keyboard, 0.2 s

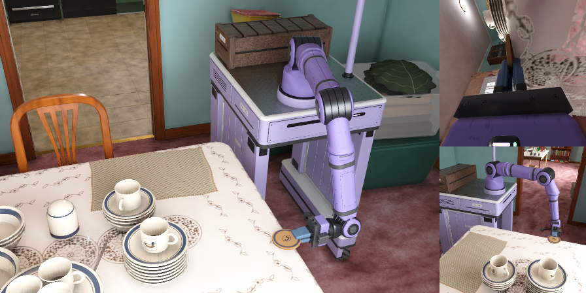R 276 1128 1202, -94 1 -33, 1 100 -1, 6. Camera 1133, 1 55 84, 100 -2 0

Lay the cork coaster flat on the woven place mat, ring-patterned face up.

> x6
